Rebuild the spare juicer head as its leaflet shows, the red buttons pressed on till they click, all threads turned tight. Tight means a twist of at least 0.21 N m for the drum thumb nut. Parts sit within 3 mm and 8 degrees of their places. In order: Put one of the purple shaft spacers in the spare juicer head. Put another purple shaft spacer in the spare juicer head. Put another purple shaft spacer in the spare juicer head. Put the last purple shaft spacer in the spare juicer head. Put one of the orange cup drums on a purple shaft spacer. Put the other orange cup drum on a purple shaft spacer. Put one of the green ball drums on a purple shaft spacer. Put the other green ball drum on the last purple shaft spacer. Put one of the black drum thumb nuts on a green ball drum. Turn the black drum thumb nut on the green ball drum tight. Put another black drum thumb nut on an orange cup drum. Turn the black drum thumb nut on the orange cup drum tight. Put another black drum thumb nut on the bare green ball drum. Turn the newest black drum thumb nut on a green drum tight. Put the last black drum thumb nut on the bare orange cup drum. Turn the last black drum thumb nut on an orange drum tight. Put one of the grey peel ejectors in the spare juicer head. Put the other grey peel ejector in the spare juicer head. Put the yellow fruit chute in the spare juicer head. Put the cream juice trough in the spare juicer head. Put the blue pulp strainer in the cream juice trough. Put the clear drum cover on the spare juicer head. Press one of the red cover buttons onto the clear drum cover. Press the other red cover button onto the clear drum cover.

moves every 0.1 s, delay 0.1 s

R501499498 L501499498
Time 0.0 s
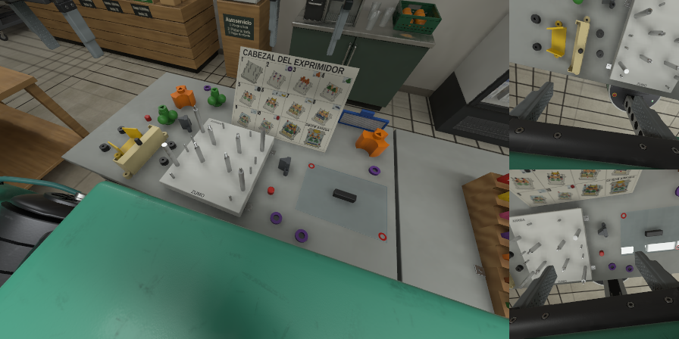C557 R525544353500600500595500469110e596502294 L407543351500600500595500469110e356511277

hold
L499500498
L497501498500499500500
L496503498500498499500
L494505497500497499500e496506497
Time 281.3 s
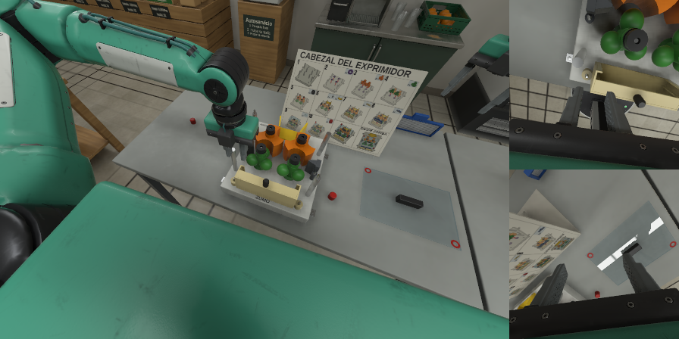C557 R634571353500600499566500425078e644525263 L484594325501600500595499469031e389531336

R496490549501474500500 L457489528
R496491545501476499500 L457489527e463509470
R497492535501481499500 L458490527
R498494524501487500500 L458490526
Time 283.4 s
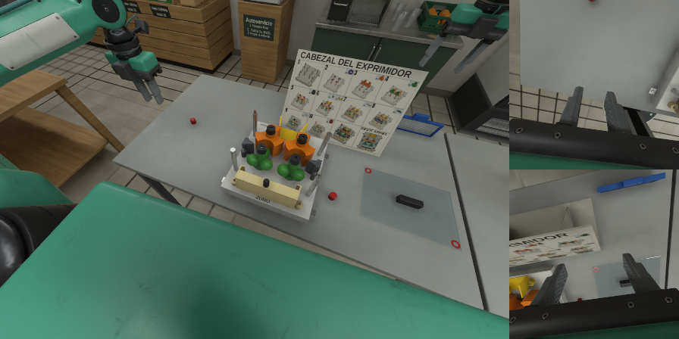C557 R632566379500600500592500462078e627526286 L426582363500600500595500469031e357545304

hold
hold
B501499500
L501499498 B506492500
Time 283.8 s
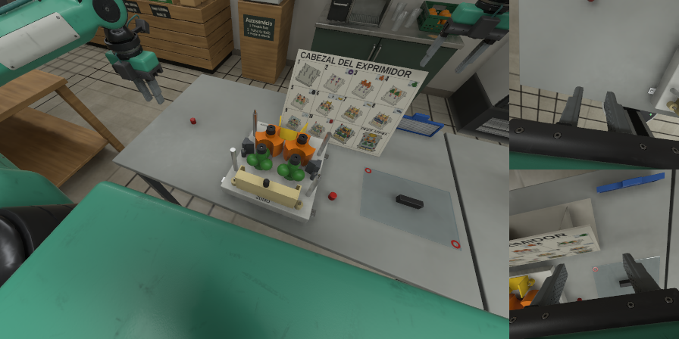C557 R632566379500600500592500462078e627526286 L427582363500600500595500469031e357545304

R501500498 B514481500
R505502499500500500500 B523470501
B530462501
B535457500
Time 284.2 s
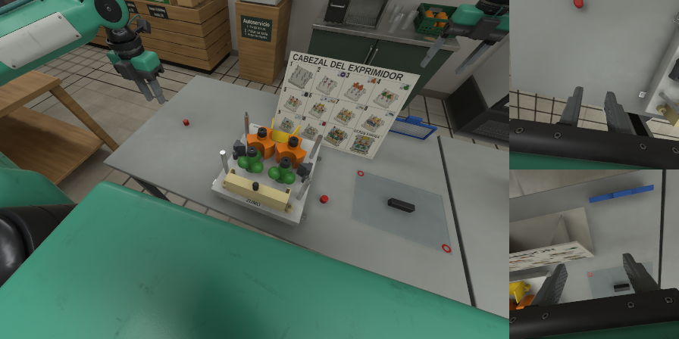C557 R633566379500600500592500462078e628526286 L428582364500600500595500468031e358545305

B535456500
B531460501
B525467501
B517478500
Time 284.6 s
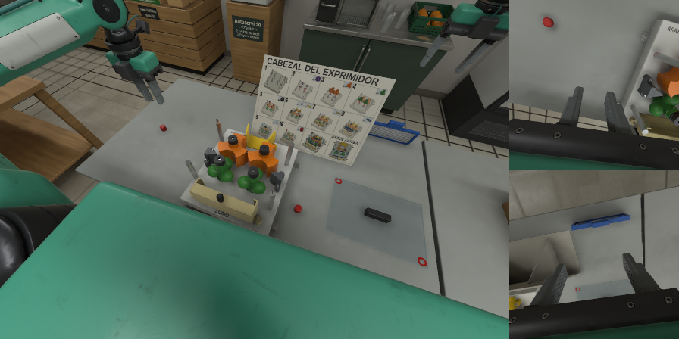C557 R632567378500600500592500462078e626525285 L426582363500600500595500469031e355545303

B508490500
R496498498
hold
hold
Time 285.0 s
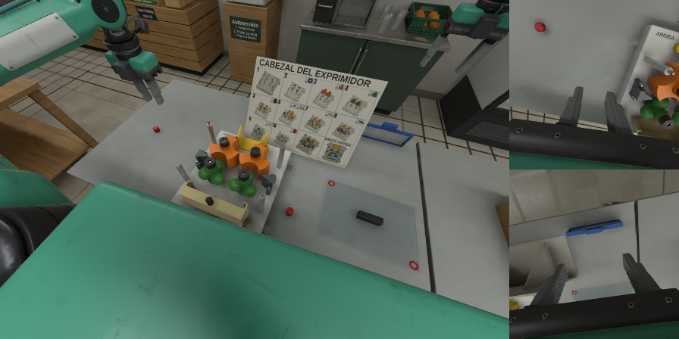C557 R632566378500600500592500462078e628525285 L427582363500600500595500469031e357545304

hold
hold
hold
hold
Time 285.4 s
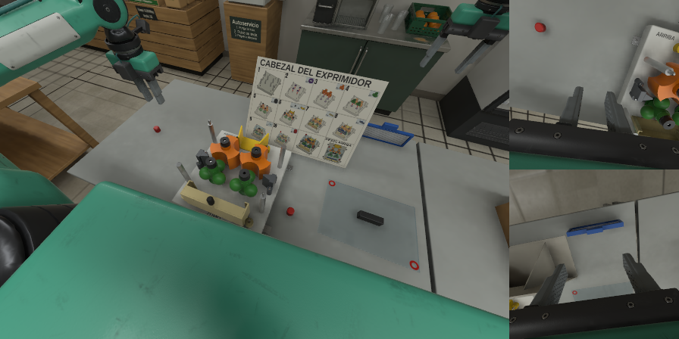C557 R632567379500600500592500462078e627526286 L427582363500600500595500469031e356545304

hold
hold
R501508498 L496506503500504500500
R501518498 L490514508500508500500
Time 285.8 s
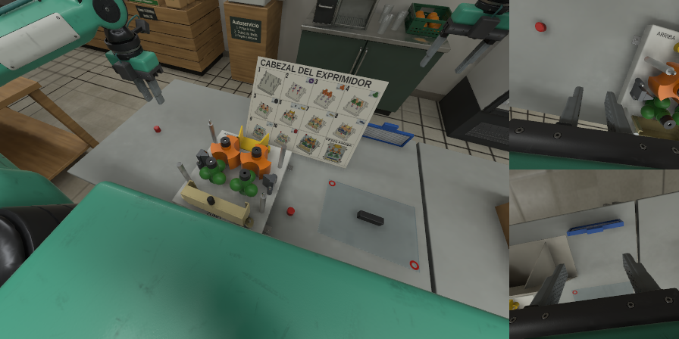C557 R632568379500600500592500462078e627526286 L426583364500600500594500466031e357545304

R501529497 L483524513500512500500
R500537497 L478531517500516500505
R500543497 L475535519500519500500
R500546497 L474537521501520501511
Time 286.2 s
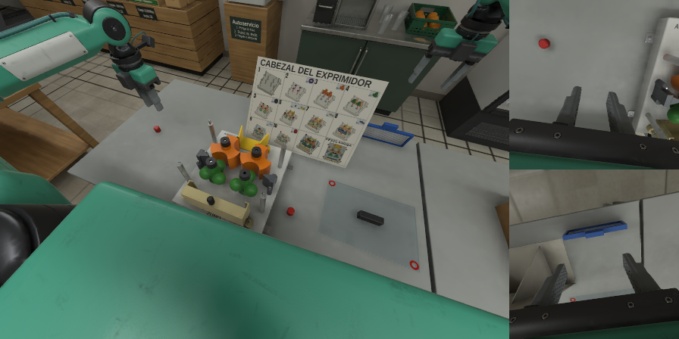C557 R632583378500600500592500462078e631533284 L417596371501600499584499446036e355548302

R500548497 L474538522501520501500
R501547496 L474538521501520500505
R501545496500500500500 L474537522501521500500
R501540497 L474537521501521500500
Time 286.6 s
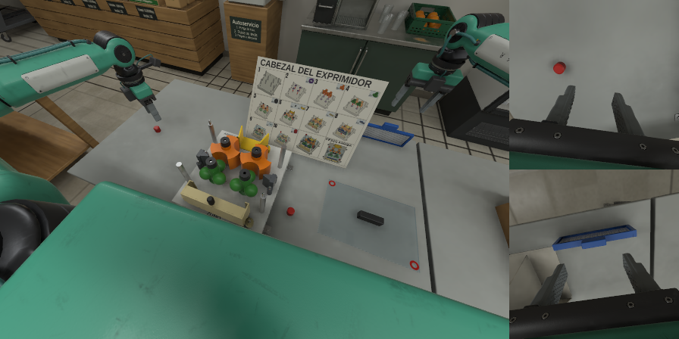C557 R632604377500600500592500462078e634543283 L405613381500600500564500423052e355551302

R500531497 L474536521501519500500e507500510
R500521498 L476533519501517501500
R500510498 L482525515501514501500
R501502498 L488517510501510500500
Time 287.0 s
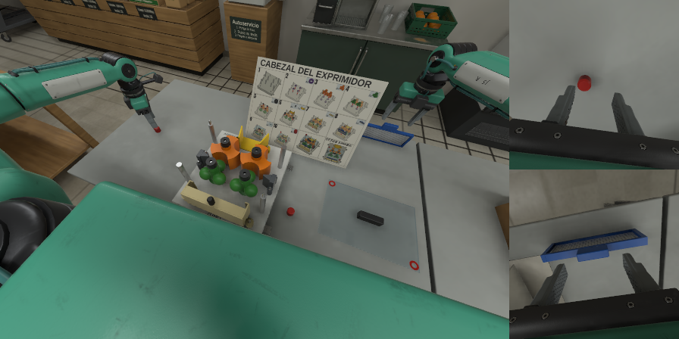C557 R632615377500600500592500462078e635548283 L395628390500600500542500409052e358552306

L494508505501506500500
hold
hold
hold
